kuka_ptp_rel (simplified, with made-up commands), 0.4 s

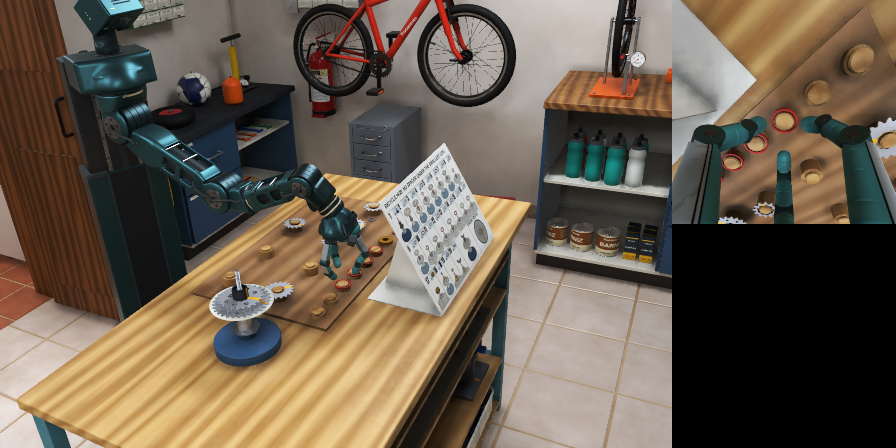R joints -27 57 56 13 -75 161, 629 304 67, 0 0 -100, -69 -73 0, 47, tips 0 -32 152, 28 16 152, -28 16 152. Torso joints 590. Base. Camera 1764 -381 849, -77 46 -45, 54 84 -7

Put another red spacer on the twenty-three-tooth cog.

PTP_REL {A1 0.02, A2 -1.65, A3 -2.63, A4 -0.20, A5 4.34, A6 -0.26}
GRIP(47.6)
